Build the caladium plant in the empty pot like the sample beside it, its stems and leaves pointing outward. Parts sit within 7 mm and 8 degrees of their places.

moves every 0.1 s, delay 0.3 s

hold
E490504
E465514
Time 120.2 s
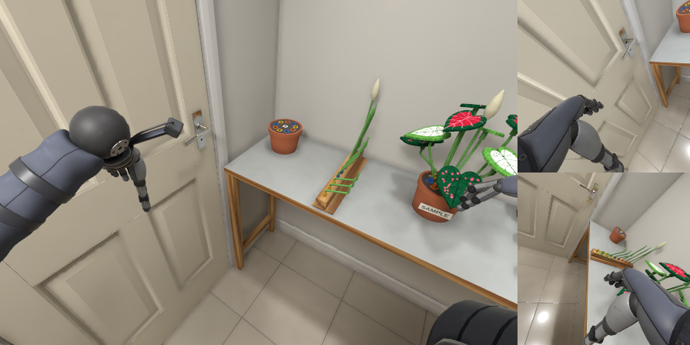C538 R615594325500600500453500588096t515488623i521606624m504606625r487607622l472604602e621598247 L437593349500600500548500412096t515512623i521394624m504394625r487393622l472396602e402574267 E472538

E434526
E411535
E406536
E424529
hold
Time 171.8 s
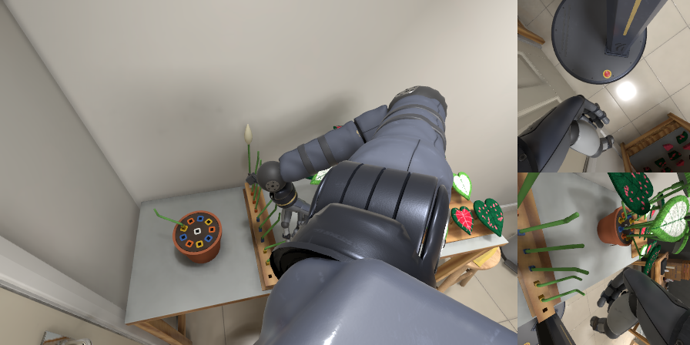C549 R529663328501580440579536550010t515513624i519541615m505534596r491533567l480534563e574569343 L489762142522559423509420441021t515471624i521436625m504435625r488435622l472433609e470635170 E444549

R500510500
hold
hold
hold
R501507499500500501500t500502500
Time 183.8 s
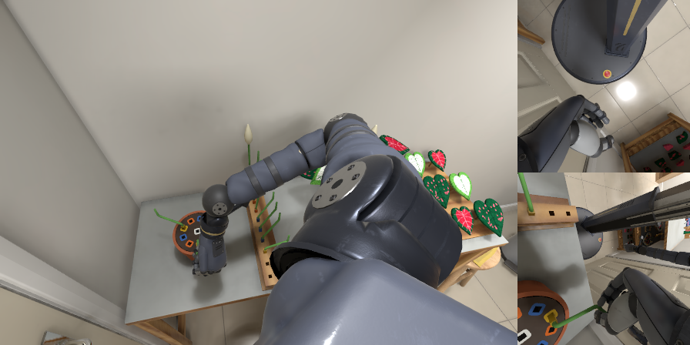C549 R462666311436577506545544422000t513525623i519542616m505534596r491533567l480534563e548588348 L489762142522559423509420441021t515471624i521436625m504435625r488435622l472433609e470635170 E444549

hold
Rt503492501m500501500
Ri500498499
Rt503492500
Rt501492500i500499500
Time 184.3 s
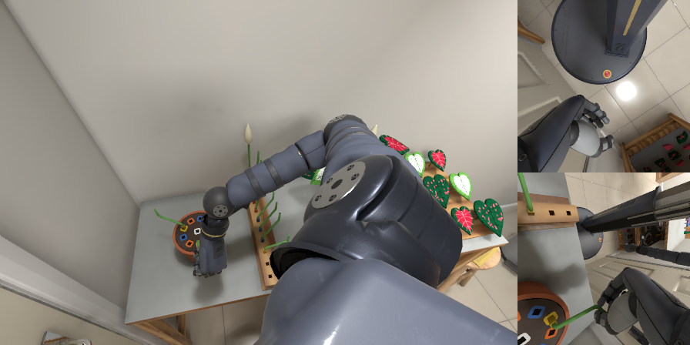C549 R462667311436577506545544422000t513525623i519542616m505534596r491533567l480534563e548589348 L489762142522559423509420441021t515471624i521436625m504435625r488435622l472433609e470635170 E444549

Rt500496500
Rt499500500i500501500
hold
Rt500501500
Rt500501500m500499500
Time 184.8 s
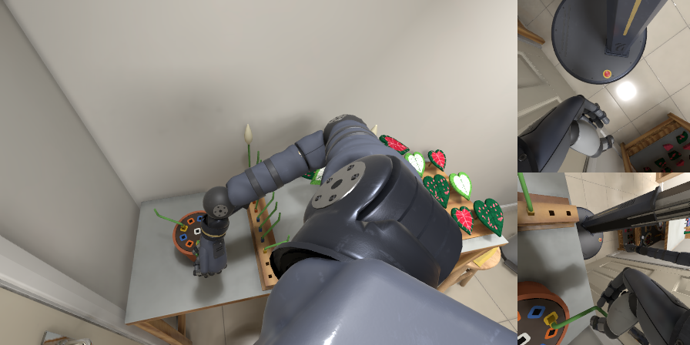C549 R462667311436577506545544422009t516514624i519541616m505535596r491533567l480534563e548589348 L489762142522559423509420441021t515471624i521436625m504435625r488435622l472433609e470635170 E444549

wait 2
R501496498t500498501
R502490496
R501480497
R500471499t500499500
R500467500500501500500
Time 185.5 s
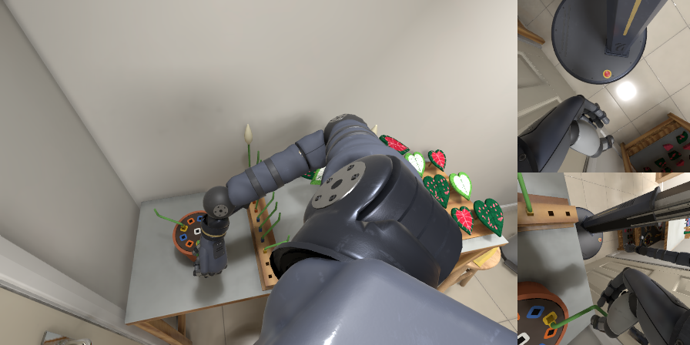C549 R463666310436577506545544422008t515515624i519541615m505534596r491533567l480534563e548588348 L489762142522559423509420441021t515471624i521436625m504435625r488435622l472433609e470635170 E444549

R500469501500504500500
R499479504500513500500
R498489506501523499500
R498497509501528499500
R498500511501529499500
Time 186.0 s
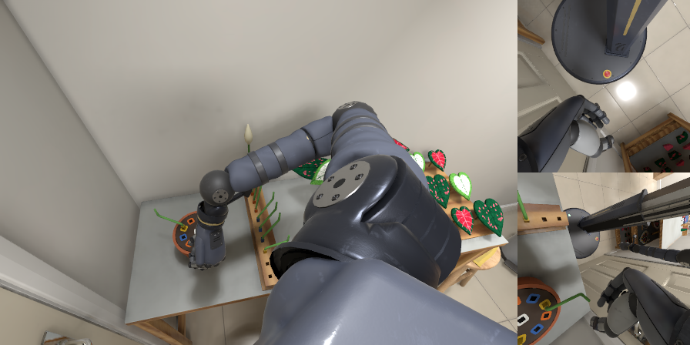C549 R463652310436577508543544421009t515513624i519541615m505534596r491533567l480534563e551582350 L489762142522559423509420441021t515471624i521436625m504435625r488435622l472433609e470635170 E444549

R500503512501530498500
R501504512501530498500
R502504512501530498500
R503504511501530498500
R504504511501530498500
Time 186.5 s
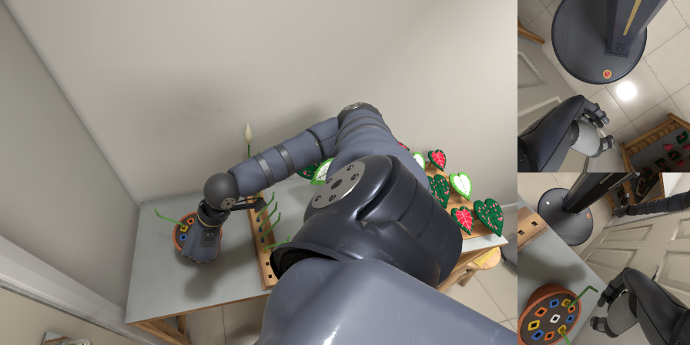C549 R463650316450578538502545411009t515513624i519541615m505534596r491533567l480534563e553582350 L489762142522559423509420441021t515471624i521436625m504435625r488435622l472433609e470635170 E444549

R506504510500530498500
R507503510500530498500
R508503510500530498500
R509502510500531498500
R510502509499530498500
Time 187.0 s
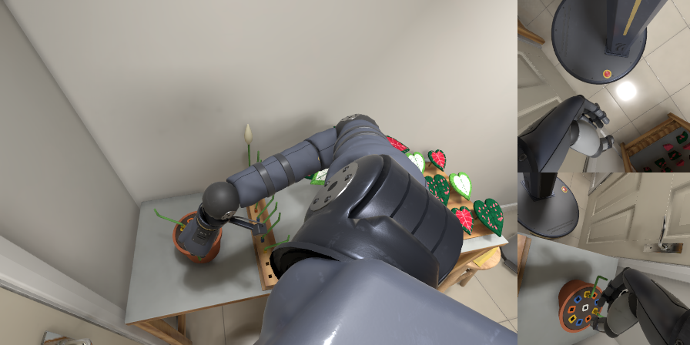C549 R466653324485578560451547426009t515513624i519541615m505534596r491533567l480534563e553588347 L489762142522559423509420441021t515471624i521436625m504435625r488435622l472433609e470635170 E444549

R511502508499530499500
R511501508499530499500e497506498
R512501508499530499500e498504498 Le499500499
R513501508500530499500
R515501507500530499500
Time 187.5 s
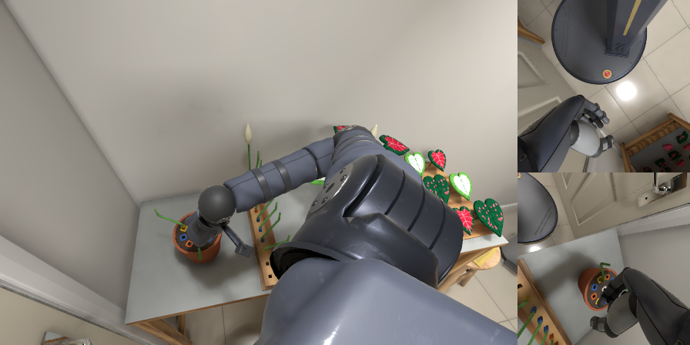C549 R473654329522579557420548463009t515513624i519541615m505534596r491533567l480534563e552593345 L489762142522559423509420441021t515471624i521436625m504435625r488435622l472433609e470635170 E444549

R517500507499530500500
R517499506500530500500
R518500506500530500500
R518500505500529500500
R519499505500529500500
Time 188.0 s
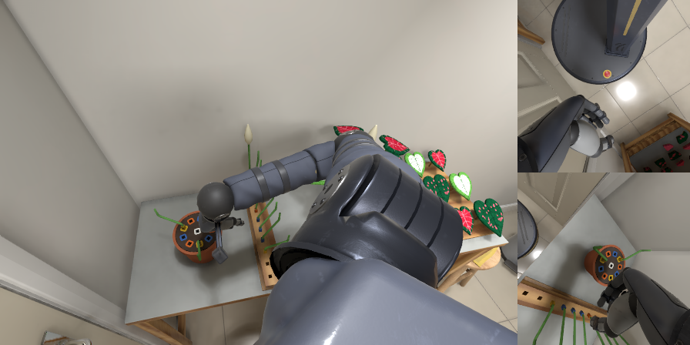C549 R481654332547580537413549506009t515513624i519541615m505534596r491533567l480534563e553595343 L489762142522559423509420441021t515471624i521436625m504435625r488435622l472433609e470635170 E444549

R519499505501530500500
R520499505501530500500
R521500504502530500500
R521500503502530500500
R521500503502530500500
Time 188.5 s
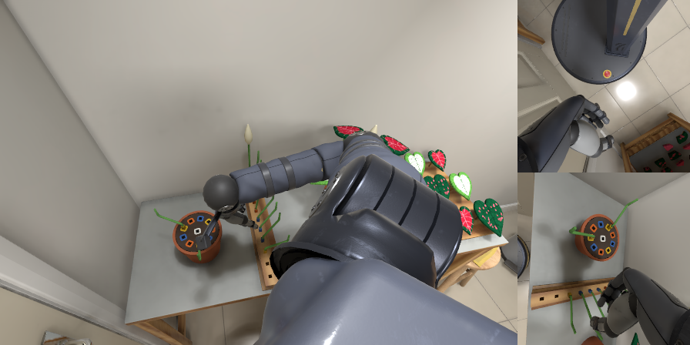C549 R493654334560580503433548556009t515513624i519541615m505534596r491533567l480534563e557594342 L489762142522559423509420441021t515471624i521436625m504435625r488435622l472433609e470635170 E444549

R521500503502530499500
R522500503502529499500e511489500
R522500502502529499500e512486501
R522501502502530498500
R521502502502530498500
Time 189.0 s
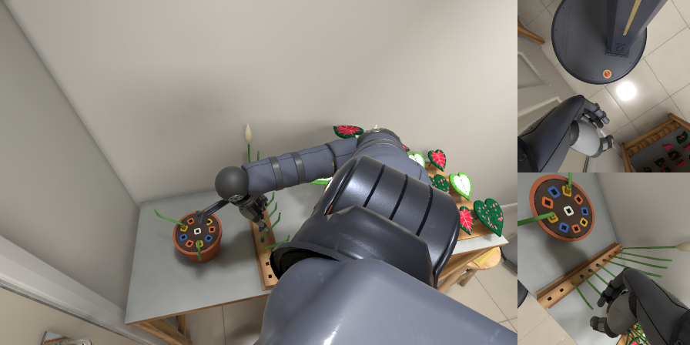C549 R504654335553580473474546585009t515513624i519541615m505534596r491533567l480534563e563591341 L489762142522559423509420441021t515471624i521436625m504435625r488435622l472433609e470635170 E444549

R521502502502530498500
R520502501501529497500
R520504501501529497500
R519505502501530497500
R518506502501530497500
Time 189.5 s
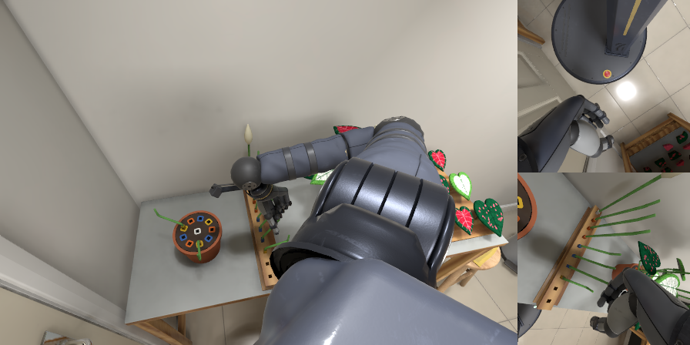C549 R515655335533581451526542587009t515513624i519541615m505534596r491533567l480534563e570584341 L489762142522559423509420441021t515471624i521436625m504435625r488435622l472433609e470635170 E444549

R517507502501529497500
R515508501500529497500
R514509501500530497500
R512511501500530497500
R509513501499528498500
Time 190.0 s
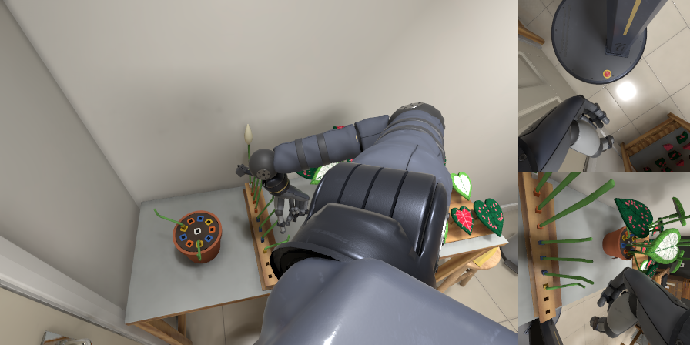C549 R524658336506580441570539560009t515513624i519541615m505534596r491533567l480534563e576576340 L489762142522559423509420441021t515471624i521436625m504435625r488435622l472433609e470635170 E444549

R506515501499521499500
R503516500500514499500
R501517500500507499500
R500517500500502500500
R499511500
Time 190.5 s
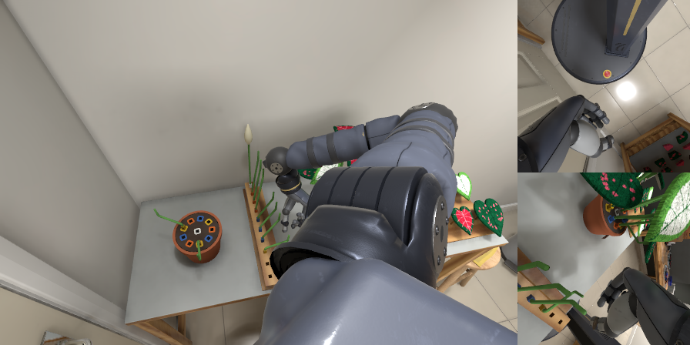C549 R528665336481580443591536519009t515513624i519541615m505534596r491533567l480534563e579575338 L489762142522559423509420441021t515471624i521436625m504435625r488435622l472433609e470635170 E444549

hold
hold
hold
hold
R502507499500500502500
R503514499499500503500
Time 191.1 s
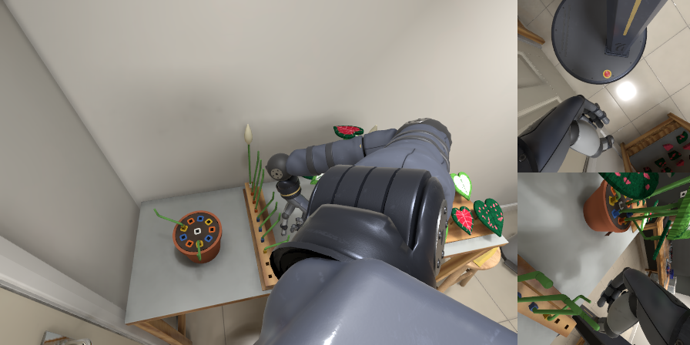C549 R528671336479580444592536516009t515513624i519541615m505534596r491533567l480534563e579581335 L489762142522559423509420441021t515471624i521436625m504435625r488435622l472433609e470635170 E444549

R502517499499500503500
R500518500
R500519500
R499518500
R498515500
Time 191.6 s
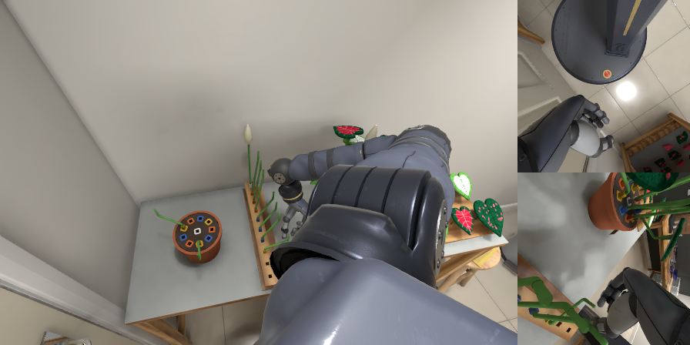C549 R529677336476578443591539515009t515513624i519541615m505534596r491533567l480534563e579584334 L489762142522559423509420441021t515471624i521436625m504435625r488435622l472433609e470635170 E444549

R498512499
R498506500
hold
R500500500
hold
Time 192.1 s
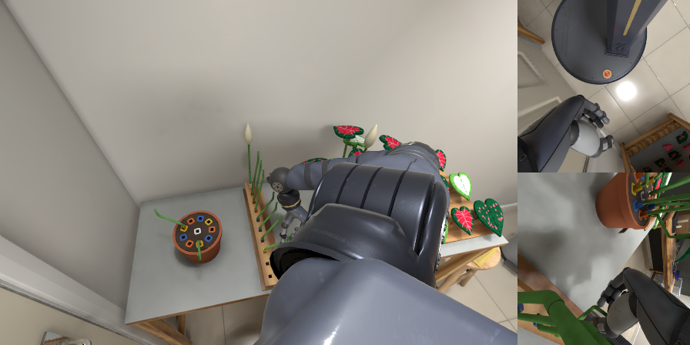C549 R528685336476578443591539515009t515513624i519541615m505534596r491533567l480534563e577592331 L489762142522559423509420441021t515471624i521436625m504435625r488435622l472433609e470635170 E444549

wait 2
Rt497503501
Rt497509499
Rt498510499
Rt500510499
Rt501508499
Rt501509499
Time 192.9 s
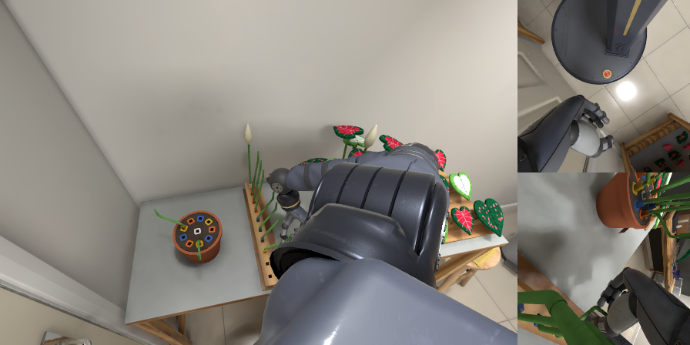C549 R528685336476579443591539515007t513516625i519541615m505534596r491533567l480534563e577592331 L489762142522559423509420441021t515471624i521436625m504435625r488435622l472433609e470635170 E444549

Rt501510498i500499500
Ri500498500
Rt501508498
hold
Rt500506499
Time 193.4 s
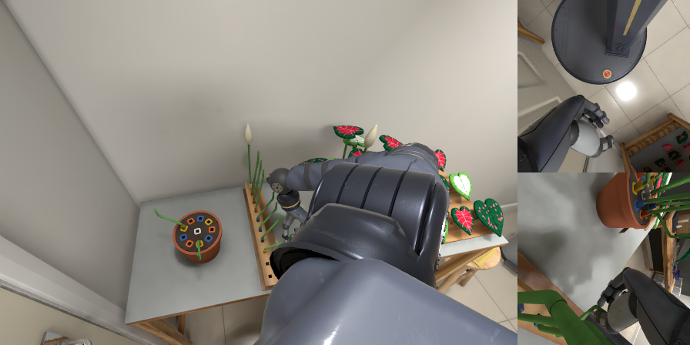C549 R528685336476579443591539515000t513526623i519542616m505535596r491533567l480534563e577592331 L489762142522559423509420441021t515471624i521436625m504435625r488435622l472433609e470635170 E444549

hold
R500499500
R498496501
R497491501
R498485501
R500480500
R500475500
R499471499500500501500
R497468495499501502500
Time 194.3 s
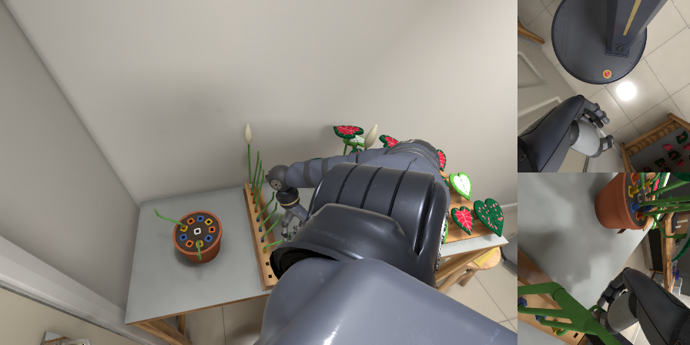C549 R527682336476579443591539516000t513525623i519542616m505535596r491533567l480534563e578590332 L489762142522559423509420441021t515471624i521436625m504435625r488435622l472433609e470635170 E444549

R493466490499501503500
R482468487498501506500
R470470486498502508500
R462472492498502507500
R458473499498502506500
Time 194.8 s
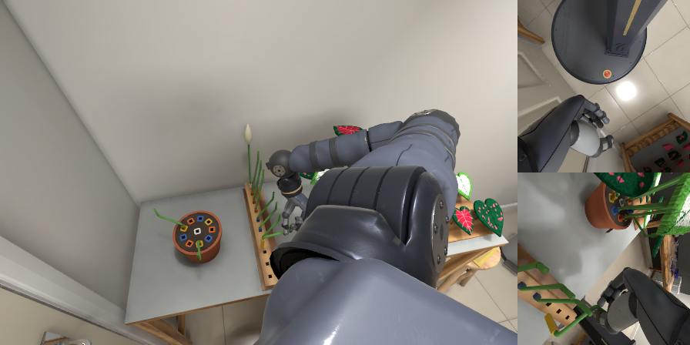C549 R526665334473578443590541515000t513525624i519541616m505535596r491533567l480534563e581575337 L489762142522559423509420441021t515471624i521436625m504435625r488435622l472433609e470635170 E444549

R456473507e482524506
R457473512499500502500e476533505
R461475516500498501500e469525510 Le502500501
R466478519500497499500e466511515
R470481521500496498500e465505516
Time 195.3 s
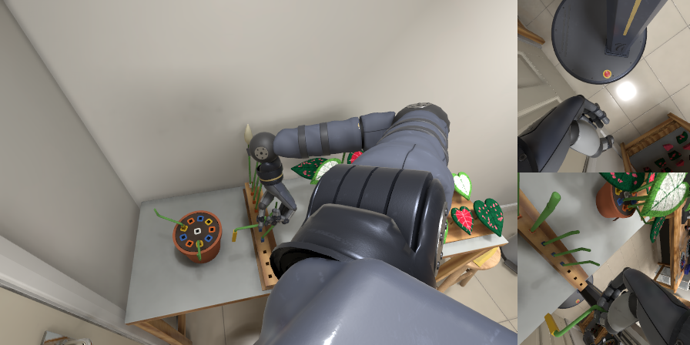C549 R505650331463573442585551511000t513525624i519541616m505535596r491533567l480534563e576578340 L489762142522559423509420441021t515471624i521436625m504435625r488435622l472433609e469635169 E444549

R473483523501494499500e466503515 Le499500499
R476486524502489498500e465502514
R478489526502486497500e463499513 Le499500499
R478491528502483497500e462491514
R480494530502481497500e463482515
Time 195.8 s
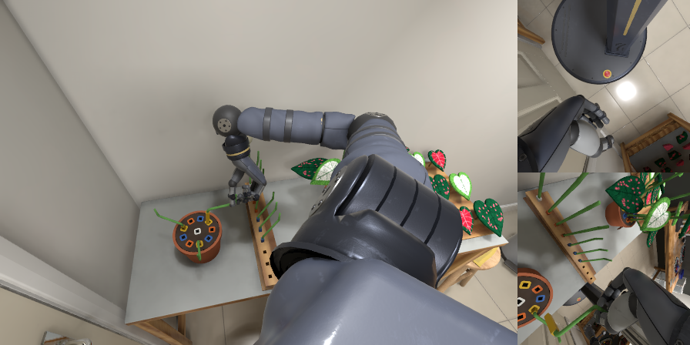C549 R488638341469573440585550517000t513525624i519541616m505535596r491533567l480534563e558585346 L489762142522559423509420441021t515471624i521436625m504435625r488435622l472433609e470635170 E444549

R483499531503479497500e464481513
R486505531503478497500e467486509
R490512526503479497500e473492505
R494517519503482498500e481495502 Le500500501
R497520510502489500500e489497501
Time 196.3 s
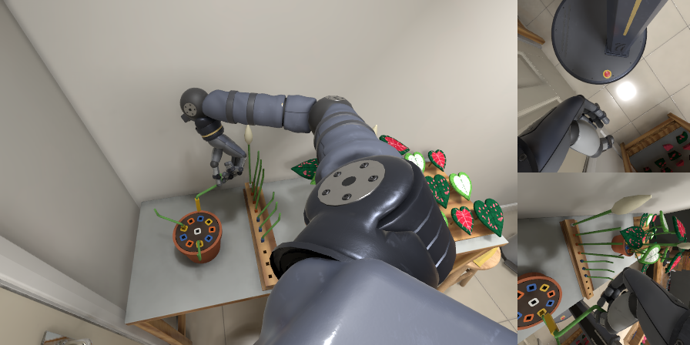C549 R478635357495577436578543546000t513525624i519541616m505535596r491533567l480534563e538580354 L489762142522559423509420441021t515471624i521436625m504435625r488435622l472433609e470635170 E444549

R499520504501495501500e494498500
R500519501e496502499 Le500500500
R500518500e497505499
R500515499 Le499500499
R499511499
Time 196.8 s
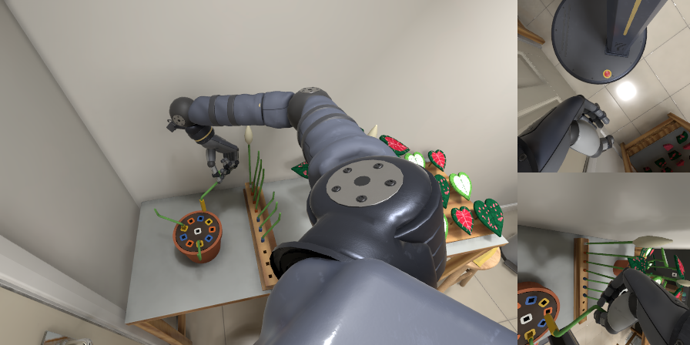C549 R476644366514578440564540566000t513525624i519541616m505535596r491533567l480534563e528577355 L489762142522559423509420441021t515471624i521436625m504435625r488435622l472433609e470635170 E444549

R500506499
hold
hold
hold
R499502500501498499500
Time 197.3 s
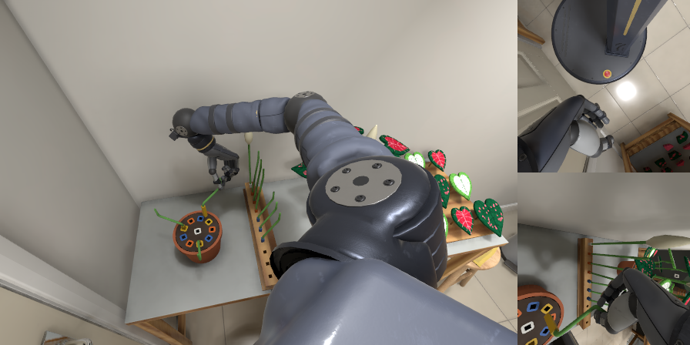C549 R475651366514579440564539566000t513525624i519541616m505535596r491533567l480534563e527579355 L489762142522559423509420441021t515471624i521436625m504435625r488435622l472433609e470635170 E444549

R499505499501497499500
R499506499501497499500
R500506500501497499500
R499506500501497499500
R499505499501497499500
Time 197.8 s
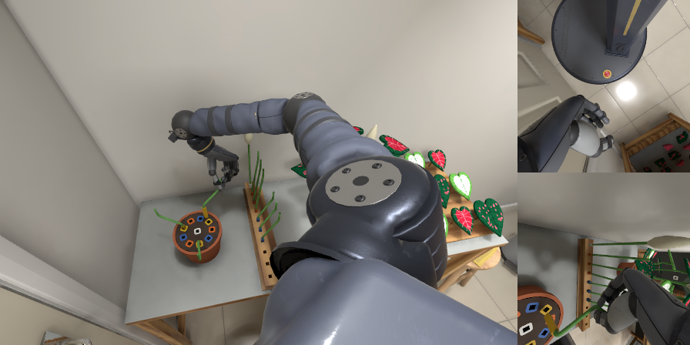C549 R475652366516579441562538568000t513525624i519541616m505535596r491533567l480534563e526579354 L489762142522559423509420441021t515471624i521436625m504435625r488435622l472433609e470635170 E444549

R499503499
hold
hold
hold
R501502500
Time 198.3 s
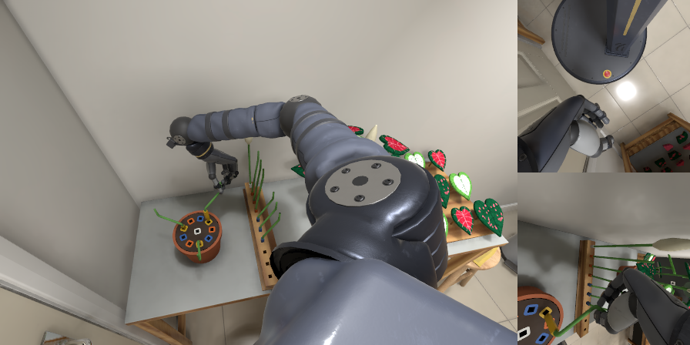C549 R475655366520580443560536572000t513525624i519541616m505535596r491533567l480534563e524581354 L489762142522559423509420441021t515471624i521436625m504435625r488435622l472433609e470635170 E444549

R501505500
R500506500
R500505500
R500505500
R500505500
R500505500
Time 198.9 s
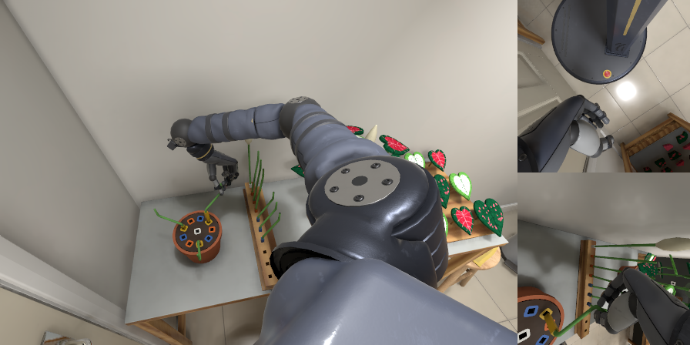C549 R475656366520580443560536572000t513525624i519541616m505535596r491533567l480534563e524582353 L489762142522559423509420441021t515471624i521436625m504435625r488435622l472433609e470635170 E444549

R500504500
hold
hold
R500500500
hold
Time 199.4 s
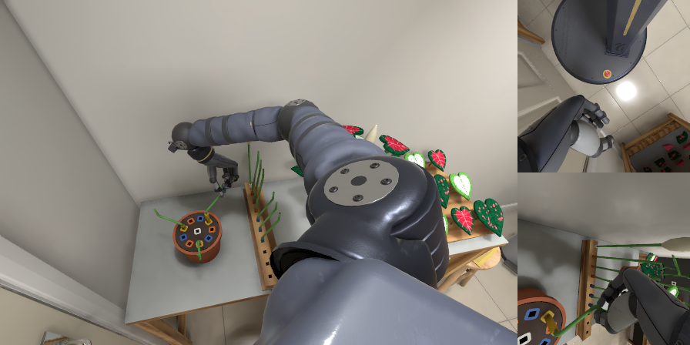C549 R475659366520580443560536572000t513525624i519541616m505535596r491533567l480534563e523583353 L489762142522559423509420441021t515471624i521436625m504435625r488435622l472433609e470635170 E444549

R500501500
R500505500
R500509499
R500511499
R500512500
R501511500
R501509500
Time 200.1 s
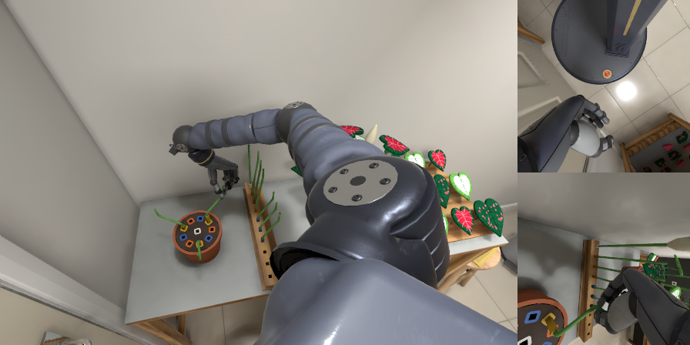C549 R475662366520580443560536572000t513525624i519541616m505535596r491533567l480534563e522584353 L489762142522559423509420441021t515471624i521436625m504435625r488435622l472433609e470635170 E444549

R500507500
R500505501
hold
hold
hold
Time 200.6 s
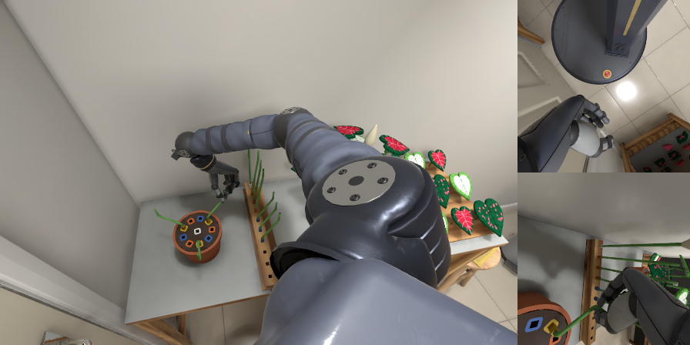C549 R475667366520580443560536572000t513525624i519541616m505535596r491533567l480534563e521586351 L489762142522559423509420441021t515471624i521436625m504435625r488435622l472433609e470635170 E444549

Rt503492501i500501500
R500500500i500502500
Rt503492500
Rt501492500i500501500
Rt499495500i500499500
Rt499498500
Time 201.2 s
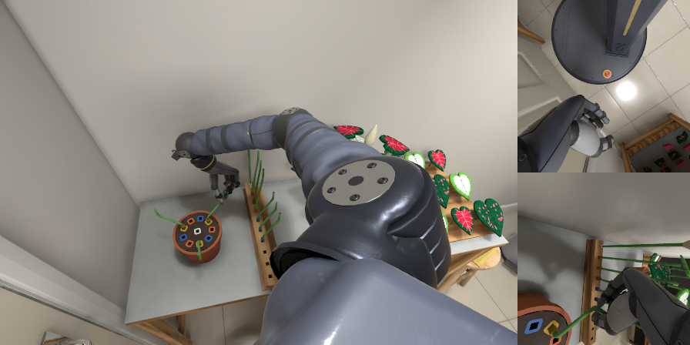C549 R475667366520580443560536572004t516519624i519542616m505534596r491533567l480534563e521586351 L489762142522559423509420441021t515471624i521436625m504435625r488435622l472433609e470635170 E444549

hold
Rt499500500
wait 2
R502495502
R503489503
R502480502
R501471500
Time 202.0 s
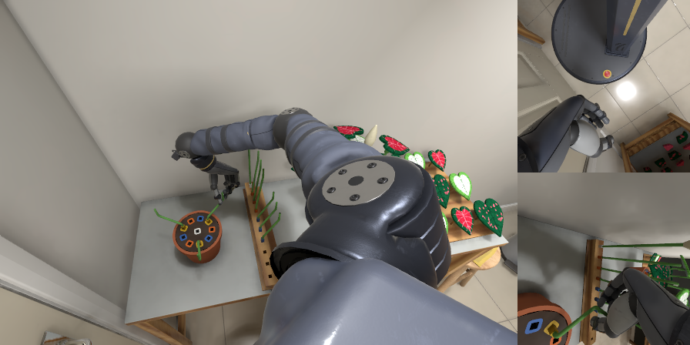C549 R475667366520580443560536572009t515513624i519542616m505534596r491533567l480534563e521586351 L489762142522559423509420441021t515471624i521436625m504435625r488435622l472433609e470635170 E444549

R502467499
R505470497
R518492488e520491503
R533515478499502499500e530496500 Le500500500
R542519470498505500500
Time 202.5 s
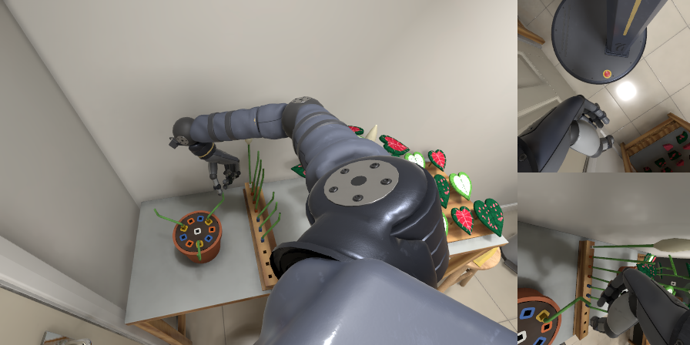C549 R477654366520580443559536572009t515513624i519542616m505534596r491533567l480534563e525581354 L489762142522559423509420441021t515471624i521436625m504435625r488435622l472433609e470635170 E444549

R543509467498507500500
R543490470499508500500
R543473477500508500500
R546469486501507499500
R548475492501506499500
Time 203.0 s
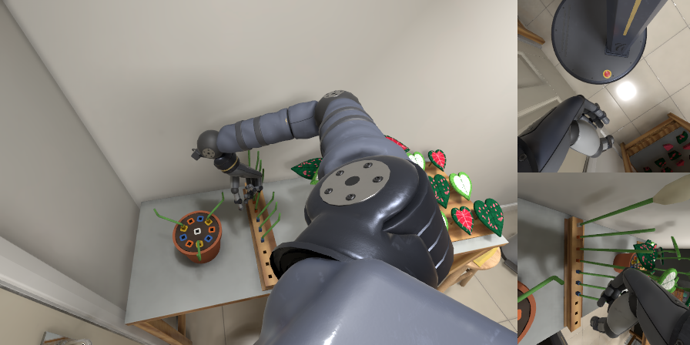C549 R495657352516579441565537566009t515513624i519542616m505534596r491533567l480534563e542578354 L489762142522559423509420441021t515471624i521436625m504435625r488435622l472433609e470635169 E444549

R539492497501504499500
R526509499
R511518500
R502518501
R499511501
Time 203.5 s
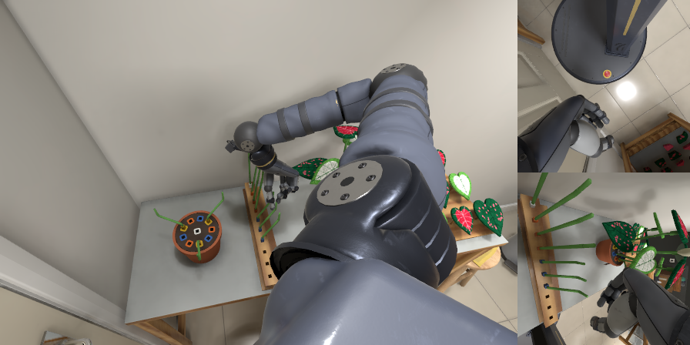C548 R518647347510580441572535560009t515513624i519542616m505534596r491533567l480534563e564562350 L489762142522559423509420441021t515471624i521436625m504435625r488435622l472433609e469635170 E444549

hold
hold
hold
R501506499499501502500
R502513499497501503500
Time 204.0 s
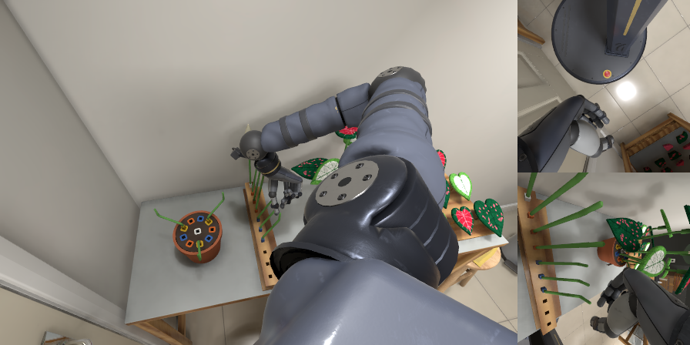C549 R520653347511580441572535560009t515513624i519542616m505534596r491533567l480534563e565564349 L490762142522559423509420441021t515471624i521436625m504435625r488435622l472433609e470635170 E444549

R503518499498500503500
R502519499499500502500
R501519499
R500518499
R499516499
